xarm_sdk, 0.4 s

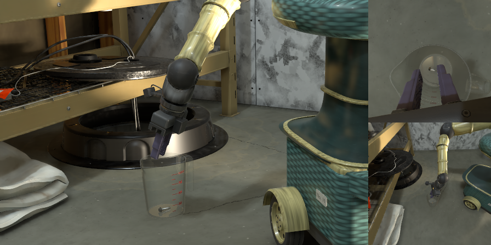R 291 440 165, 22 29 -93, 79 -61 -1, 24. Camera -1199 645 640, 95 -18 -26, -19 -98 -4
arm.set_servo_cartesian([291.2, 440.0, 165.4, -179.6, -21.0, 52.1])
arm.set_gripper_position(184)

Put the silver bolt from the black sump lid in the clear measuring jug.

arm.set_servo_cartesian([288.4, 435.9, 226.1, -179.6, -36.1, 51.5])
arm.set_gripper_position(502)
